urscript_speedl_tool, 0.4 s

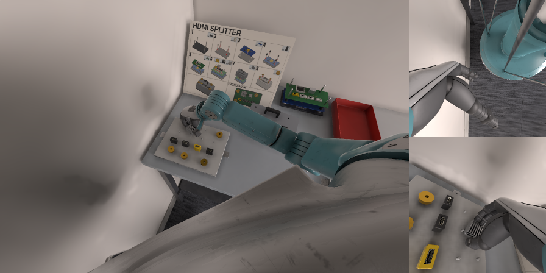R -54 550 395, 0 100 0, -73 0 68, 41, tips 15 19 125, 21 75 125, 4 74 125. L -203 834 -239, 31 70 -64, 28 -71 -65, 96, tips 15 12 123, 21 -106 124, 4 -106 125. Base. Head -26 57. Camera 1430, 0 84 54, 100 0 0

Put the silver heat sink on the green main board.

speedl(in_tool([0.000, 0.000, 0.000, 0.00, 0.00, 0.00]), a=5) # right
rq_move(183) # right
set_thumb([0.000, 0.019, 0.000]) # right
set_index([0.000, -0.018, -0.001]) # right
set_middle([0.000, -0.019, 0.000]) # right
speedl(in_tool([0.000, 0.000, 0.000, 0.00, 0.00, 0.00]), a=5) # left
rq_move(0) # left
set_thumb([0.000, 0.000, 0.000]) # left
set_index([0.000, 0.000, 0.000]) # left
set_middle([0.000, 0.000, 0.000]) # left
set_base([0.000, 0.000, 0.000])
set_head([0.00, 0.00])
